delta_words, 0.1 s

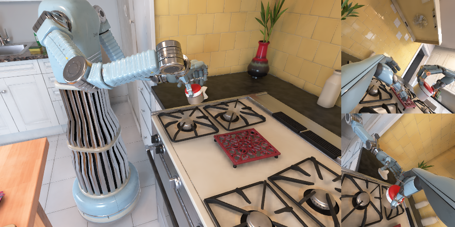R 80 324 702, 27 96 3, 30 -11 95, 56, tips 15 52 128, 25 124 128, 6 124 127, -11 118 122, -28 121 106. L 85 354 845, 6 16 -99, -93 36 0, 86, tips 16 -38 127, 25 -140 127, 6 -141 127, -11 -141 123, -27 -144 106. Camera 1428, 0 53 85, 100 0 0

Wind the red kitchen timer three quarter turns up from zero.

R right 1 up 12 away 44 tipnear 1 ccw 7 tipright 3 close 15t501520499i499483498m500490498r500500500l500500500 L right 9 up 6 near 12 tipnear 5 cw 1 tipright 1 open 1t500501500i500500500m500500500r500500500l500500499
